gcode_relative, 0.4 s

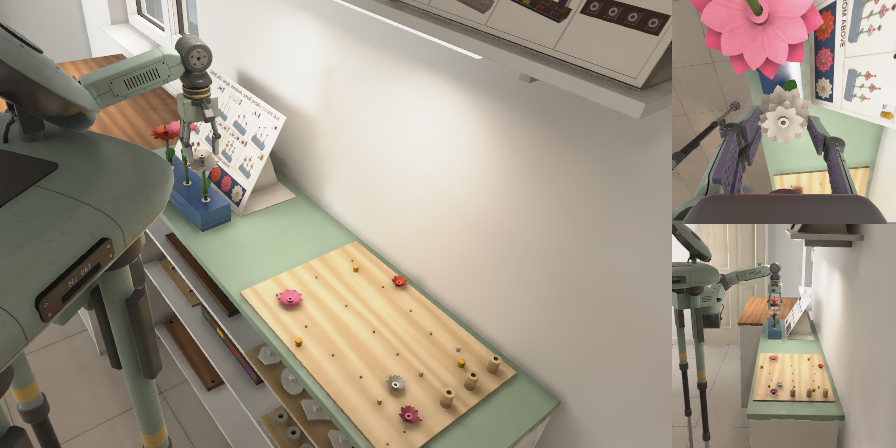R 694 59 209, 1 0 -100, 74 -67 0, 57. Base. Camera -362 -563 878, 78 19 -59, 29 -95 7

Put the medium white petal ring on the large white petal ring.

G91 G1 X0.0 Y0.3 Z-9.4 A0.0 B0.0 C0.0 S53.6
